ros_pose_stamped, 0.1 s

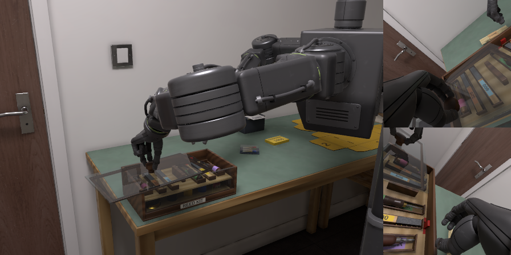R 453 12 125, 4 1 -100, 88 47 4, 24, tips 13 21 105, 18 57 106, 3 57 105, -10 57 102, -23 59 92. L 450 269 143, 0 0 -100, -94 34 0, 19, tips 12 -23 104, 21 -54 105, 5 -56 105, -8 -36 47, -18 -35 43. Base. Camera -54 900 500, 49 -82 -31, -86 -52 0
right_pose: {position: {x: 0.4535, y: 0.0119, z: 0.1254}, orientation: {x: 0.513, y: 0.858, z: 0.014, w: 0.013}}
right_gripper: {position: 0.0236}
right_thumb: {thumb_x: 0.0125, thumb_y: 0.0211, thumb_z: 0.1045}
right_index: {index_x: 0.0180, index_y: 0.0573, index_z: 0.1056}
right_middle: {middle_x: 0.0028, middle_y: 0.0573, middle_z: 0.1049}
right_ring: {ring_x: -0.0104, ring_y: 0.0574, ring_z: 0.1017}
right_little: {little_x: -0.0234, little_y: 0.0589, little_z: 0.0921}
left_pose: {position: {x: 0.4502, y: 0.2685, z: 0.1434}, orientation: {x: -0.576, y: 0.818, z: 0.001, w: 0.003}}
left_gripper: {position: 0.0194}
left_thumb: {thumb_x: 0.0118, thumb_y: -0.0228, thumb_z: 0.1042}
left_index: {index_x: 0.0208, index_y: -0.0541, index_z: 0.1054}
left_middle: {middle_x: 0.0049, middle_y: -0.0557, middle_z: 0.1054}
left_ring: {ring_x: -0.0082, ring_y: -0.0365, ring_z: 0.0468}
left_little: {little_x: -0.0183, little_y: -0.0347, little_z: 0.0429}
base: {forward: 0.0000, left: 0.0000, turn_left: 0.000}

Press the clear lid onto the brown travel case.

right_pose: {position: {x: 0.4583, y: -0.0440, z: 0.1188}, orientation: {x: 0.600, y: 0.800, z: 0.010, w: 0.019}}
right_thumb: {thumb_x: 0.0129, thumb_y: 0.0208, thumb_z: 0.1047}
right_index: {index_x: 0.0179, index_y: 0.0575, index_z: 0.1049}
right_middle: {middle_x: 0.0028, middle_y: 0.0574, middle_z: 0.1049}
right_little: {little_x: -0.0235, little_y: 0.0590, little_z: 0.0921}
left_pose: {position: {x: 0.4461, y: 0.1978, z: 0.1436}, orientation: {x: -0.532, y: 0.847, z: 0.000, w: 0.002}}
left_gripper: {position: 0.0043}
left_thumb: {thumb_x: 0.0164, thumb_y: -0.0539, thumb_z: 0.0901}
left_index: {index_x: 0.0176, index_y: -0.0385, index_z: 0.0993}
left_middle: {middle_x: 0.0045, middle_y: -0.0398, middle_z: 0.0984}
left_ring: {ring_x: -0.0083, ring_y: -0.0366, ring_z: 0.0465}
left_little: {little_x: -0.0179, little_y: -0.0344, little_z: 0.0432}
